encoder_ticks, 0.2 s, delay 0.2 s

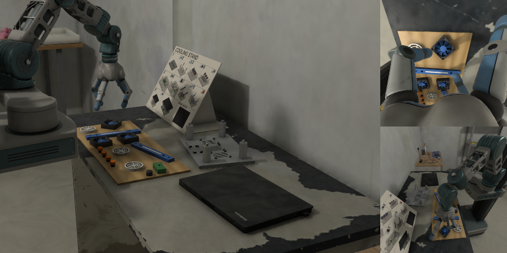R joints -89 65 37 94 1 49 74, 451 339 110, 0 -1 -100, 64 -77 1, 76, tips 0 -47 158, 124 0 138, 0 47 158, -124 0 138. Torso joints 574. Base. Camera -310 -1392 641, 51 80 -32, 84 -54 1
1035,2785,2467,3122,2054,2601,2888,76,0,-47,158,124,0,138,0,47,158,-124,0,138,574,0,0,2048

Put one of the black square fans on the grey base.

1032,2767,2474,3111,2048,2610,2917,76,0,-47,157,124,0,138,0,48,158,-124,0,138,574,0,0,2048
